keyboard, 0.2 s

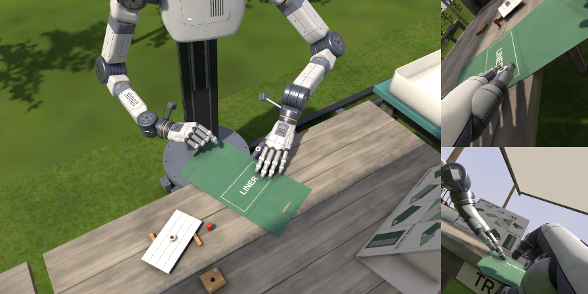R -37 898 832, 79 55 -27, 45 -82 -34, 25, tips 15 19 125, 15 75 125, 6 43 74, -10 40 66, -21 39 60. L 161 947 808, -5 99 -11, 46 13 88, 31, tips 55 -104 74, 27 -145 95, 4 -153 102, -17 -145 98, -39 -120 88. Base. Camera 923, -1 74 67, 100 1 0

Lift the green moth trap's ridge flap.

R> d8 r31 s6 x1 L> x15
